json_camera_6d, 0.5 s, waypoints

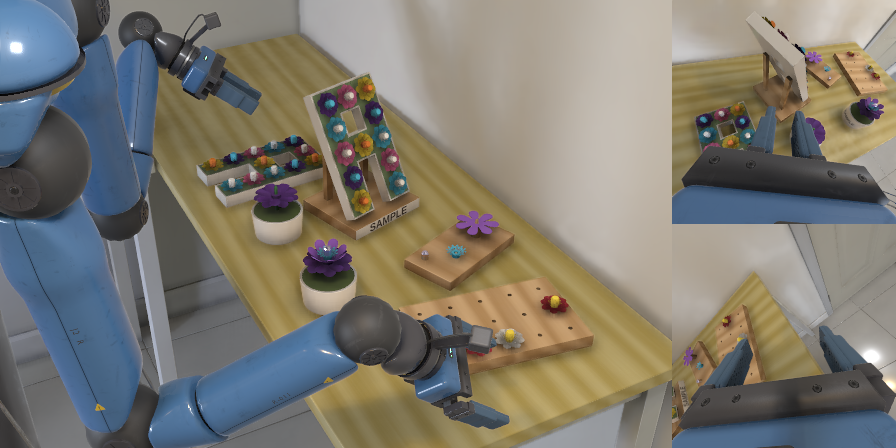R 193 199 1124, 71 36 61, 5 83 -56, 94. L -153 -221 1597, 83 49 27, -6 56 -83, 25. Base. Camera 922, -2 -83 -55
{"right": {"position": [0.193, 0.199, 1.124], "rotation": [0.704, -0.429, -0.566, 0.055, 0.828, -0.559], "gripper": 0.094}, "left": {"position": [-0.153, -0.221, 1.597], "rotation": [0.555, -0.673, -0.489, -0.055, 0.556, -0.829], "gripper": 0.025}, "base": [0.000, 0.000, 0.000]}

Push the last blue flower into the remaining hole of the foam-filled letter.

{"done": true}
